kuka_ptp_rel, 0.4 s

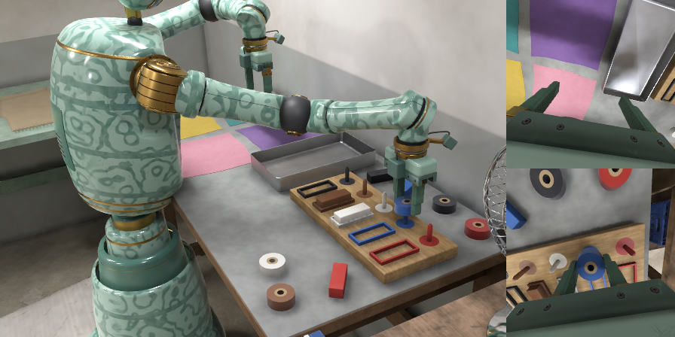R joints 79 12 66 66 74 132 63, 498 -586 80, -1 -1 -100, 0 -100 1, 45. L joints 114 7 -89 100 -112 110 -122, 410 -36 200, 0 0 -100, 0 -100 0, 110. Torso joints 253. Base. Camera -166 -1363 689, 33 83 -45, 91 -41 -8

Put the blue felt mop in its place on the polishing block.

R: PTP_REL {A1 -2.48, A2 -0.19, A3 0.32, A4 -0.24, A5 3.81, A6 -2.44, A7 2.38}
R: GRIP(39.6)
L: PTP_REL {A1 0.01, A2 0.12, A3 0.05, A4 0.21, A5 -0.01, A6 0.00, A7 0.10}
